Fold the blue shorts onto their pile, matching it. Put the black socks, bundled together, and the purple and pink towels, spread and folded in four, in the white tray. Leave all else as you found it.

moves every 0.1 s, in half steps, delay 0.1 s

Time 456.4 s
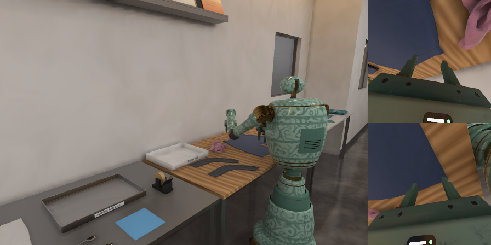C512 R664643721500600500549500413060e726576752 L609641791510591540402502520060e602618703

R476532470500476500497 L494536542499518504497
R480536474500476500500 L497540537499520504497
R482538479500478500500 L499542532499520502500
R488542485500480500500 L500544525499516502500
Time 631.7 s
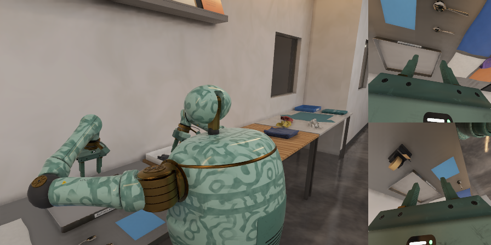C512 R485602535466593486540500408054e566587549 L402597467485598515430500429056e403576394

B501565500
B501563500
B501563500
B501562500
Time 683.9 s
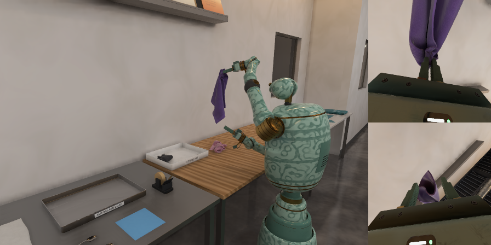C512 R576598672417450526481483403057e685647631 L574498689415529544453500411007e605520605

hold
hold
hold
hold
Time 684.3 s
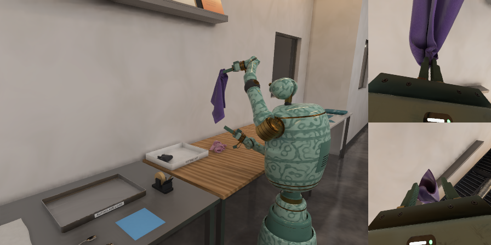C512 R576598672417450526481483403057e685647631 L574498689415529544453500411007e605520605

hold
hold
hold
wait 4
R494494500500500500497
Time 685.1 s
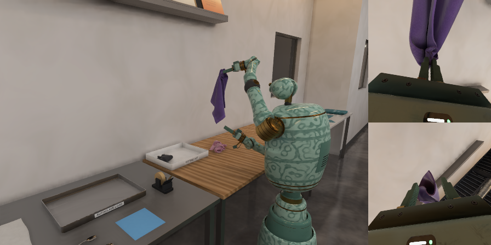C512 R576598672417450526481483403057e685647631 L574498689415529544453500411007e605520605

R486490504500500500496
R479486505
R474482508
R471478509
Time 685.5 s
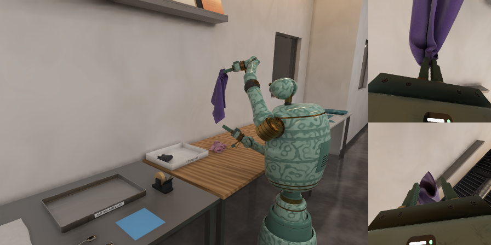C512 R572595673417450526481482403053e681646634 L574498689415529544453500411007e605520605

R471478509500500500495
R471478509
R472480507
R471480509
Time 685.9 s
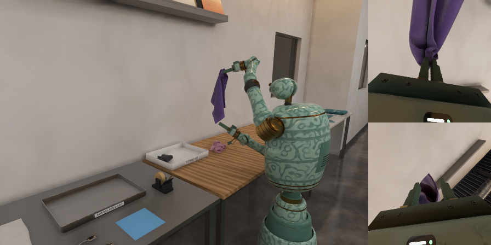C512 R565590675418450526481482403048e674644638 L574498689415529544453500411007e605520605

R473480510500500500496
R478482507
R486486504
hold
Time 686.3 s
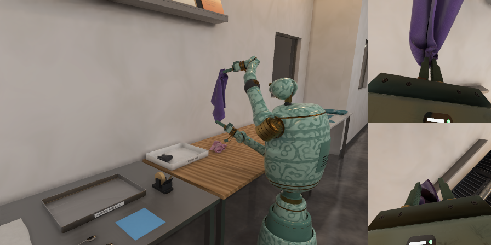C512 R560587677418450526481482404044e668642640 L574498689415529544453500411007e605520605

hold
hold
R500498500
hold
hold
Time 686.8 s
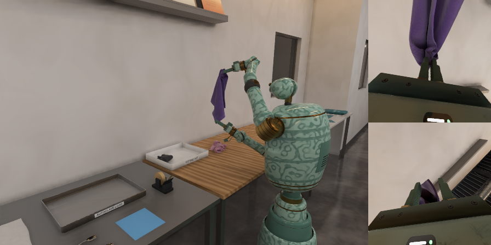C512 R560586677418450526481482404044e668642641 L574498689415529544453500411007e605520605

R501500498500500500484
hold
hold
R502498501
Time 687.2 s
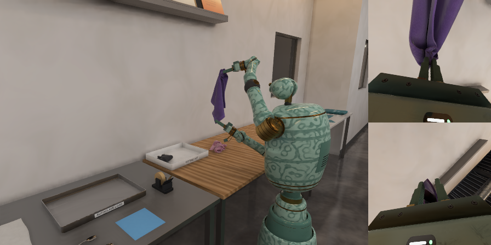C512 R560587677417450526481482404028e668642641 L574498689415529544453500411007e605520605

R502498501500500500485
hold
R501498498
hold
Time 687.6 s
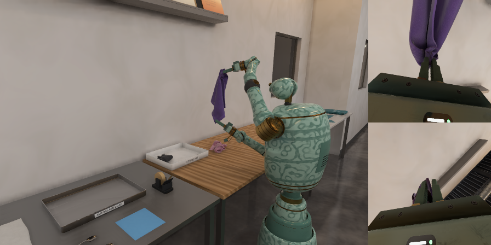C512 R560586677417450526481482404013e668642641 L574498689415529544453500411007e605520605

R501498498500500500494
R500498500500500500494
R500500500500500500495
hold
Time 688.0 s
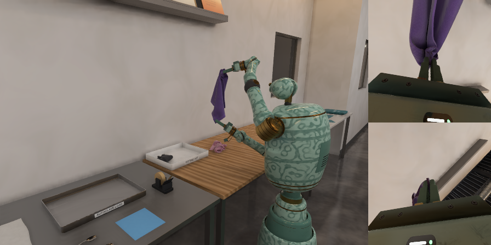C512 R560586677417450526481482404003e668642641 L574498689415529544453500411007e605520605

hold
hold
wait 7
R502494494501494496500 L484502486500504500500
R506488489503488492500 L466504471500510500500
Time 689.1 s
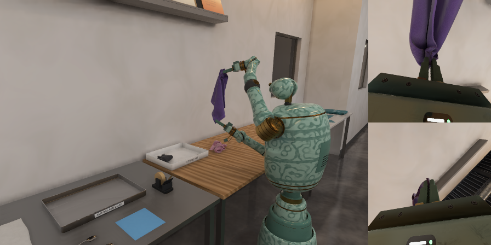C512 R560586677417451524482483403003e669642644 L573498688416529546452500412007e600519603

R505486485506482489500 L445510457500516500500
R508482484507478487500 L435516445502520501500
R510482482505474487500e541448637 L431522442502522501500
R512482483505474485500 L435526443500522500500
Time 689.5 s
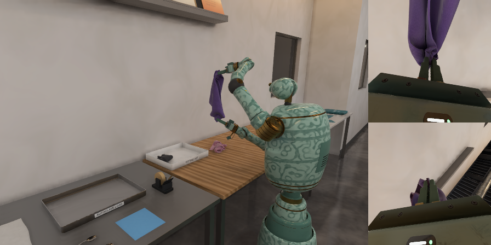C512 R562582674410458509496487401003e677635669 L559501677423527558440500420007e571518588

R514482486507474486500 L440530447500522500500
R513482488507474486500 L441532450500524500500
R511482487505474485500e525408592 L445534453500524500500
R513480488505474485500e522402582 L450536457500522500500
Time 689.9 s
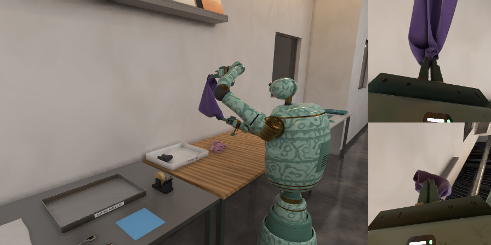C512 R564579671406468491513490401003e684617691 L547508666434527570427500432007e551528572

R514480490507474486500e521404567 L455538459500522500500
R513482492508478484500 L460538463502524501500
R513482494513486481500 L460542463502524501500
R514482496519492477500 L460550463502524501500
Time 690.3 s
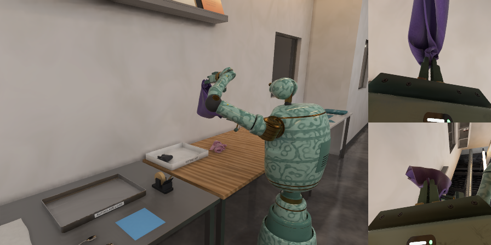C512 R567575670405481475527494404003e688596704 L537517658447526581416500445007e540541557

R515482499521496476500 L462556463503526499500e472564424
R518482504521498476500 L464562464503526499500
R520482505523498478500 L467566467502526501500
R520482509523500478500 L468574470502526501500
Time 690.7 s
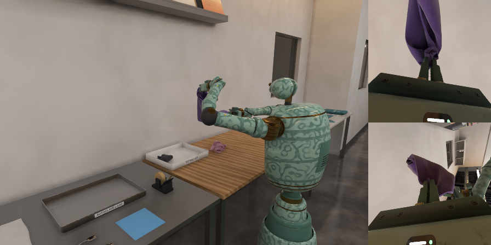C512 R571571670404502472528504404003e692566709 L528531650464524590407500463007e535556541

R519482511523500476500 L472576471502526501500
R521482512523500476500 L480574474502524501500
R521482514523500476500 L484576479503526499500
R519484513521500476500 L490576486503526499500
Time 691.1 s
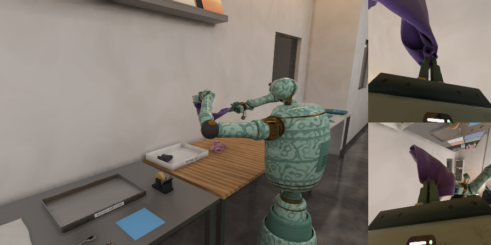C512 R576567673406523474530514406003e696538703 L523549644482522596402500481007e536568527

R516484514523500478500 L496574492502522501500
R514486515524502481500 L505570498501520503500
R515486518526504481500 L510570501502520501500
R514486515525504483500e500436447 L511570504500518500500
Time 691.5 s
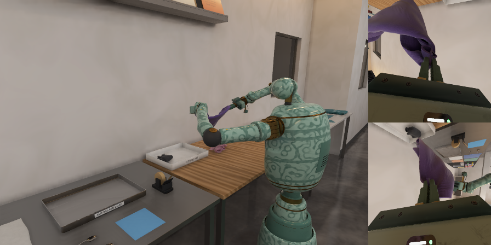C512 R579564677411541480532526409003e697520692 L523565644497521598400500497007e537576522

R514486515527504484500e499446449 L514572507500518500500
R513486517527506484500e496452450 L519570511500518500500
R513486517527506484500 L524570515500518500500
R512488515525504483500 L528570516500516500500
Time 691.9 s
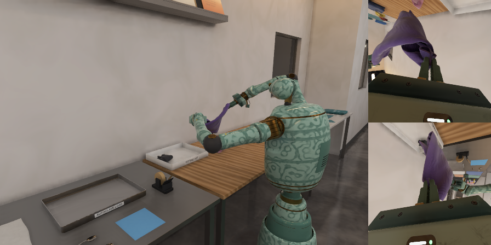C512 R582561680417555493533539414003e697509681 L527581646510521597400501510007e538584524

R511488517525504483500e493468459 L533572520499516502500e504538518
R512488519527506484500e494474464 L536572523499516502500e505540523
R512488519527506484500 L541572527500516500500e508548531
R512488519527504484500e490480467 L544572530500518500500e511552536
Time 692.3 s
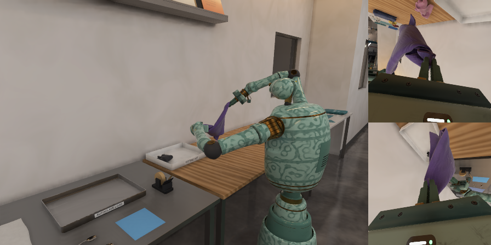C512 R584559685424565508535551422003e695503672 L535598652521521595402500522007e539594529

R510488519525504483500e492486476 L549572534500518500500e511550540
R509490518524504485500e490490480 L552570538500516500500
R507490515519504488500e492492487 L546556533500512500500
R505492510513502492500e494496492 L533538522500508500500
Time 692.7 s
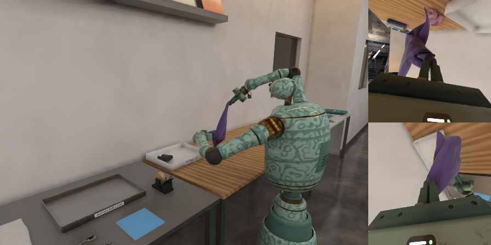C512 R586557689433571522540559430003e693501668 L545613660532521592406501533007e542604538

Re498498495 L518518510
R502498501503500499500
hold
hold
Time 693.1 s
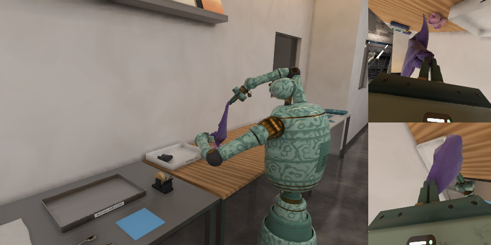C512 R586556689434571524541561432003e693500667 L547615661534521592406500534007e543606540

hold
hold
hold
hold
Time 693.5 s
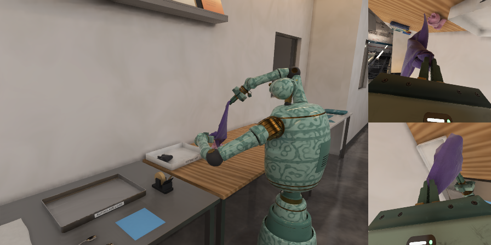C512 R586556689434571524541561432003e693500667 L547615661534521592406500534007e543606540

hold
L499500496499500502532
L497502490501502503538
L496504486
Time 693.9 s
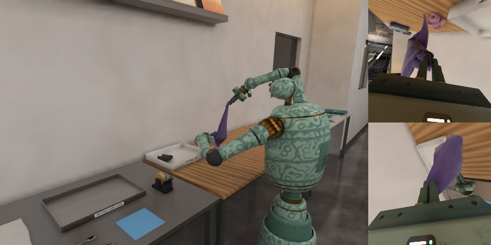C512 R586556689434571524541561432003e693500667 L547615660534521592406499535042e543606539

L496506482500502500509
L494502481500504500500
L492504480500504500507
L492504480
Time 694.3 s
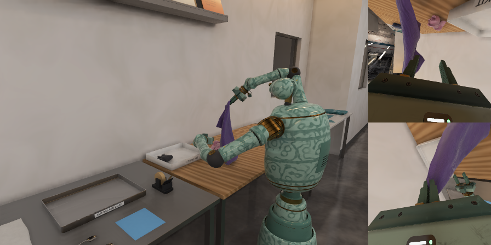C512 R586556689434571524541561432003e693500667 L545617656536521591407500537058e544607536

L494502481500502500500
L495500483
L496498488500502500500
hold
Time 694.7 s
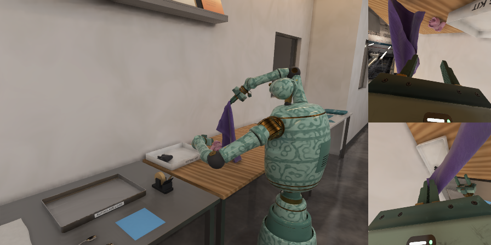C512 R586556689434571524541561432003e693500667 L544617652537521590408500538058e544607533

L500500500500500500503
hold
hold
hold
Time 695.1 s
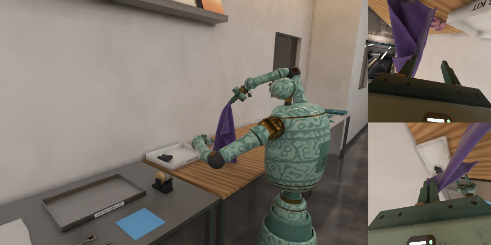C512 R586556689434571524541561432003e693500667 L544617652537521590408500538061e544607533

hold
hold
hold
hold
